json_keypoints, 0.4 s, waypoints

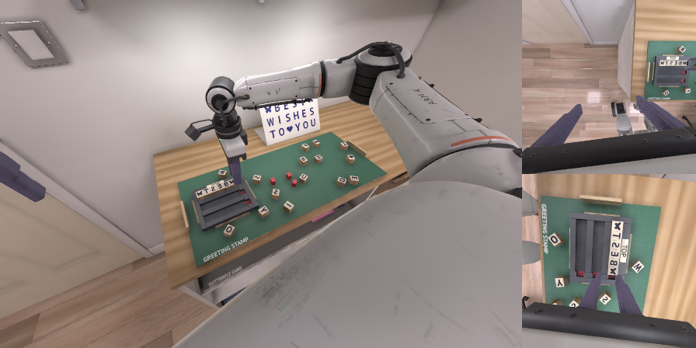R 490 -195 72, 0 0 -100, 98 -21 0, 32. L 440 200 297, 0 0 -100, 0 -100 0, 128. Base. Camera 135 -45 492, 55 -39 -74, -58 -82 0
{"right": {"points": [490.1, -195.3, 192.2, 464.6, -189.8, 72.2, 515.6, -200.6, 72.2]}, "left": {"points": [440.2, 200.2, 417.0, 440.2, 126.1, 297.1, 440.2, 274.1, 296.9]}, "base": [0.0, 0.0, 0.000]}

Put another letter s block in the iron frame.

{"right": {"points": [416.9, -257.7, 192.5, 393.7, -241.0, 72.6, 438.6, -274.7, 72.4]}, "left": {"points": [440.0, 199.3, 416.8, 440.0, 125.3, 296.9, 440.0, 273.3, 296.8]}}
